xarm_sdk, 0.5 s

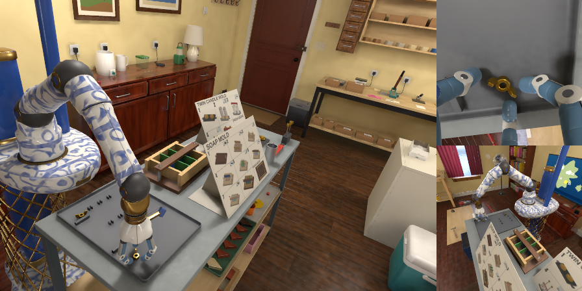R 591 -51 868, 0 0 -100, 77 -64 0, 41, tips 0 -44 147, 18 11 147, -18 11 147. Base. Camera 998 -430 1549, -40 79 -47, 85 51 13
arm.set_servo_cartesian([590.6, -50.9, 867.7, -179.9, -0.1, 50.4])
arm.set_gripper_position(247)
arm.move_thumb(0.0, -43.6, 146.9)
arm.move_index(18.0, 10.8, 146.7)
arm.move_middle(-18.2, 11.0, 147.1)
base.move(0.0, 0.0, 0.0)

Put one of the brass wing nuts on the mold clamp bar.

arm.set_servo_cartesian([590.9, -50.9, 863.1, -180.0, -0.2, 50.5])
arm.set_gripper_position(196)
arm.move_thumb(0.0, -44.3, 146.7)
arm.move_index(9.0, 5.8, 146.7)
arm.move_middle(-9.2, 5.0, 147.1)
base.move(0.2, -0.1, 0.0)
